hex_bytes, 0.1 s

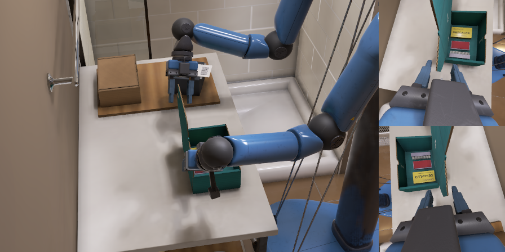R -60 1048 1379, -7 77 -63, -97 -20 -14, 49. L -15 1047 1072, -24 77 59, 97 20 14, 50. Base. Camera 2057, -2 64 77, 100 3 0

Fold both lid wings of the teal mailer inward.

80D7BF7FA8447EF830A3580C82F7F87C37F77D0A42800800800
